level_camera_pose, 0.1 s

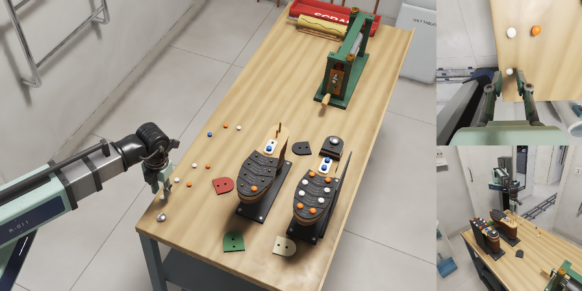R -182 1168 845, 0 100 0, 90 0 -44, 29. Base. Camera 1210, -1 75 66, 100 1 0
R454792461500600500590500456029 B500500500

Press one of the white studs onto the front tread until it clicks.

R454797461500600501590500457029
